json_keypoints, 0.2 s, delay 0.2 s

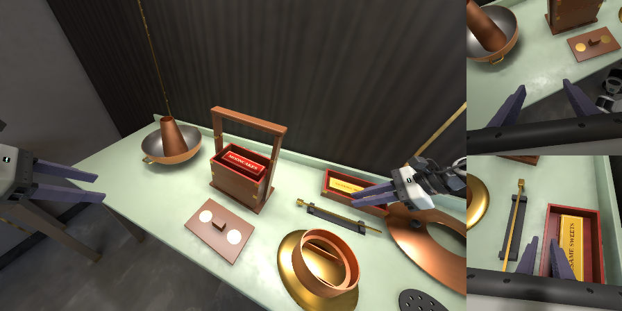R 431 -475 50, 32 46 -83, 82 -57 0, 26. L 448 330 197, 36 -45 -82, -78 -62 0, 80. Base. Head -6 40. Camera 155 -8 524, 76 -8 -64, -10 -100 0
{"right": {"points": [393.1, -530.9, 149.3, 412.4, -462.1, 50.2, 450.4, -488.2, 50.1]}, "left": {"points": [405.4, 384.1, 295.7, 408.9, 298.8, 197.6, 487.2, 361.4, 197.2]}, "base": [0.0, 0.0, 0.000], "head": [-0.098, 0.700]}

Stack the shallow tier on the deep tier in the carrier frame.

{"right": {"points": [397.6, -524.6, 131.3, 417.1, -456.5, 31.8, 455.0, -482.6, 31.9]}, "left": {"points": [405.3, 384.2, 295.7, 408.8, 298.9, 197.6, 487.1, 361.4, 197.3]}, "base": [-0.1, 0.0, 0.000]}
